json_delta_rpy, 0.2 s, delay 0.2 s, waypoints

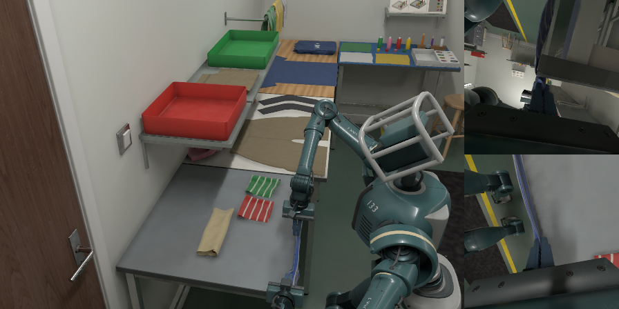R 349 -98 43, 2 5 -100, 100 4 2, 2. L 348 118 30, 0 -97 -25, 100 1 0, 2. Base. Camera 261 1128 1095, 22 -83 -51, -97 -24 -3

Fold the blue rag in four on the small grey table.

{"right": {"position": {"x": 43.7, "y": 0.9, "z": -5.6}, "rotation": {"roll": -0.3, "pitch": -4.5, "yaw": 0.2}, "grip": 0.00}, "left": {"position": {"x": 43.2, "y": 0.2, "z": -6.5}, "rotation": {"roll": 1.5, "pitch": 0.1, "yaw": 0.2}, "grip": 0.00}, "base": {"forward": -0.3, "left": 0.3, "turn_left": 0.0}}
